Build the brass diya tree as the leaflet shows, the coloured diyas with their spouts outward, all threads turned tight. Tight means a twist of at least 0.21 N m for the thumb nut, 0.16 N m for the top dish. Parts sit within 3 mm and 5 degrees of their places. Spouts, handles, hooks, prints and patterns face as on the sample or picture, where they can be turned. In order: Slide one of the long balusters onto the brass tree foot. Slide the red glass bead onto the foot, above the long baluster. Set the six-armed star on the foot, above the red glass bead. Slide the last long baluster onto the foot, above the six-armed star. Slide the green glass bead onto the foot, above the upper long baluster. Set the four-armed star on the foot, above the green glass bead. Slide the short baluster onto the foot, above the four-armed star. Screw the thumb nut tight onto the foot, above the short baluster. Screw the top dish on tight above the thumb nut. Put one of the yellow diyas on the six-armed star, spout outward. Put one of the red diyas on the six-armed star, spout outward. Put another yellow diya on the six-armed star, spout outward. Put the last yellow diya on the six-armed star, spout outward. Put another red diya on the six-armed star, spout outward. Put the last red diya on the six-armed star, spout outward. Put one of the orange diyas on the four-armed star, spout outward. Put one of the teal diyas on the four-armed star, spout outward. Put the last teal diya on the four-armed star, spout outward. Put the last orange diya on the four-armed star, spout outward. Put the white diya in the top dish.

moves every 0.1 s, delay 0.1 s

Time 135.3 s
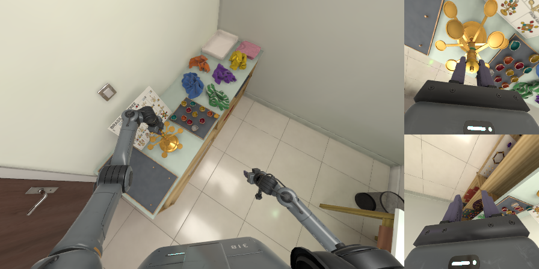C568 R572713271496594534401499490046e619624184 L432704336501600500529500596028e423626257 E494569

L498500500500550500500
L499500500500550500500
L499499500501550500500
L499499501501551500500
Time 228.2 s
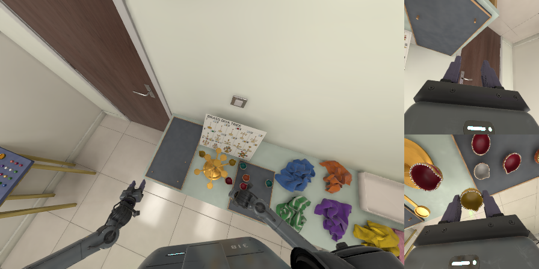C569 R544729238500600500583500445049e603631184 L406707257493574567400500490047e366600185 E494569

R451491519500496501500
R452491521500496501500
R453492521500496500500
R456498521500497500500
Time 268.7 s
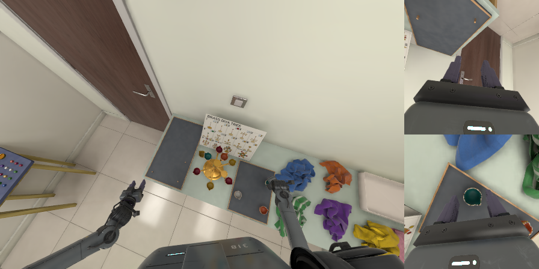C569 R621749257528595512538500407062e585638184 L406707257493574567400500490047e366600185 E494569

R500522499500500500500
R500519500
R500513500
R500507499
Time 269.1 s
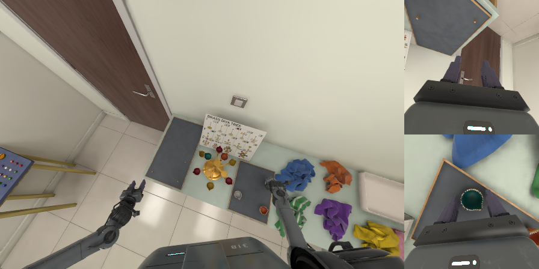C569 R621757256528595512538500407062e585640190 L406707257493574567400500490047e366600185 E494569

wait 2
R500500500500500500460
R500500500500500500460
R500500500500500500460
hold
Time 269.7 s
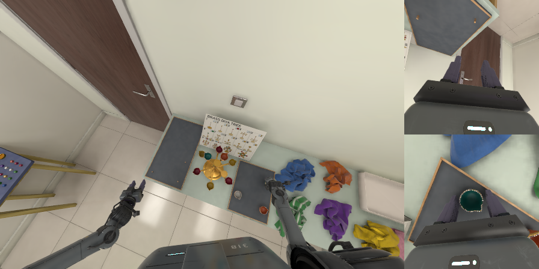C569 R621758256528595512538500407062e585640190 L406707257493574567400500490047e366599185 E494569

hold
R500500500500500500460
R500500500500500500490
R500500500500500500490
R500500500500500500490
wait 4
R500493500
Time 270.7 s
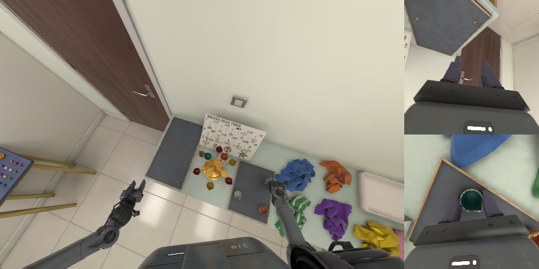C569 R621758256528595512538500407050e585640190 L406707257493574567400500490047e366600185 E494569

R500484500
R499473500e499494480
R495463501500498500500e498491475
R484461503500493500500e500488473
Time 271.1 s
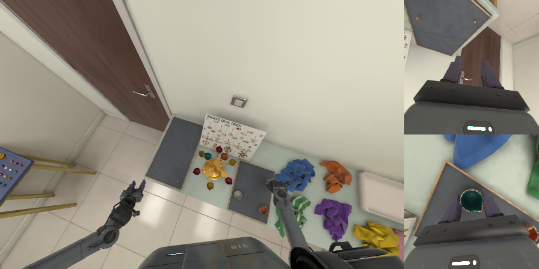C569 R621751256528595512538500408050e585639185 L406707257493574567400500490047e366600185 E494569

R474464505500488500500e503487475
R465471506500485500500e506488479
R461477506500483500500e509490485
R459481507500482500500e510491490
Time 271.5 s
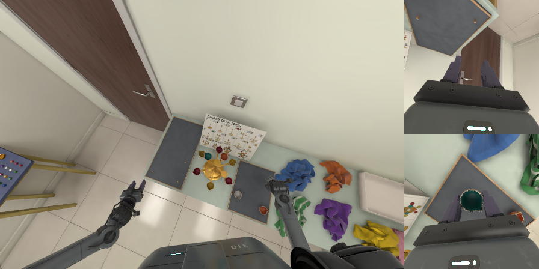C569 R610735258526595516552500415050e587634174 L406707257493574567400500490047e366600185 E494569

R459481507500482500500e512492494
R459481507500482500500e513493496
R459481506500482500500e513494499
R459481506500482500500e514495503
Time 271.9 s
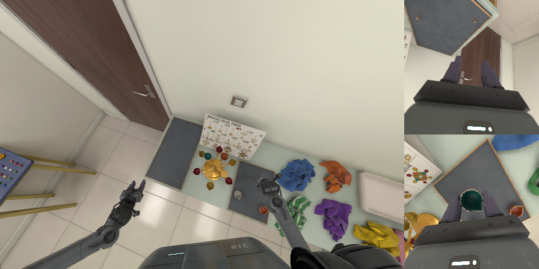C569 R592726261521595523574500432050e592630170 L406707257493574567400500490047e366599185 E494569

R459481507500482500500e514497506
R459481507500482500500
R459481507500482500500
R460481506500482501500
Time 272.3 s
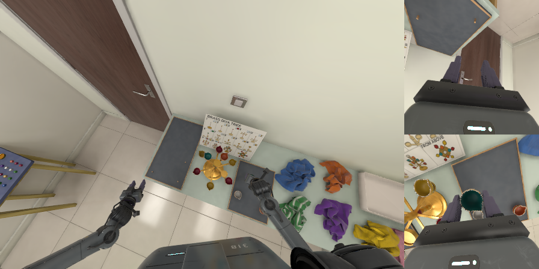C569 R571717264513595528591499459050e601628175 L406707257493574567400500490047e366599185 E494569

R459481506500483501500e509503517
R458480506500483500500e507506521
R458480506500482500500
R459481506500482500500
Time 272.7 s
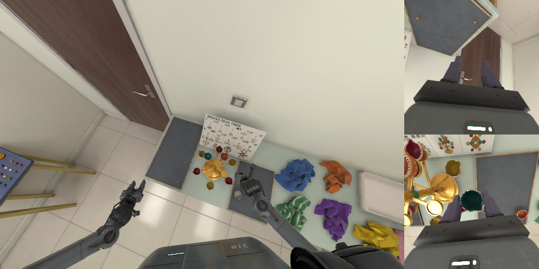C569 R555709266506595531598500481050e604630182 L406707257493574567400500490047e366600185 E494569

R460482506500483500500e508507534
R463489505500484500500e502507529
R468497504499486500500e493508518
R479507501499492501500e490507505
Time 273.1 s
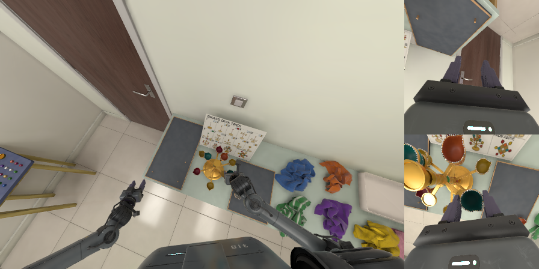C569 R536702269498595531599499511050e606633198 L406707257493574567400500490047e366599185 E494569

R492512501500497501500e492505498
R499509500e496502496
Re499500499
hold
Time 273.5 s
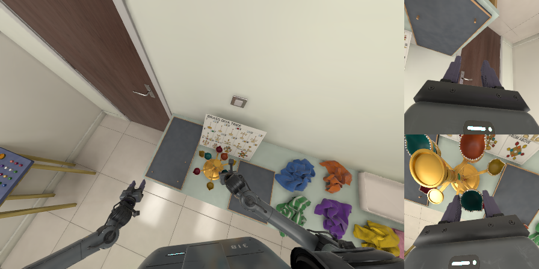C569 R532705269495595531599500516050e604635197 L406707257493574567400500490047e366599185 E494569

hold
R501503500
R501507501500500500512
hold
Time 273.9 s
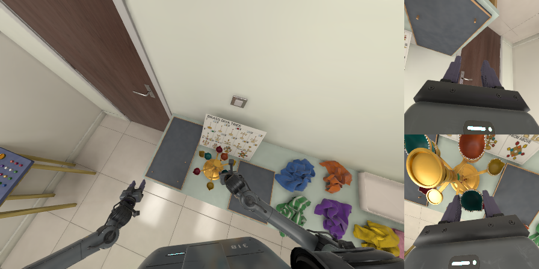C569 R533707270495595531599500516050e603635197 L406707257493574567400500490047e366600185 E494569

hold
hold
hold
hold
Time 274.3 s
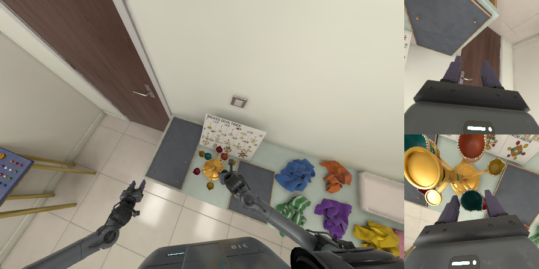C569 R533707270495595531599500516062e603635197 L406707257493574567400500490047e366600185 E494569

R500499500
R500493500
R501484500500501500500
R504474499500504500500
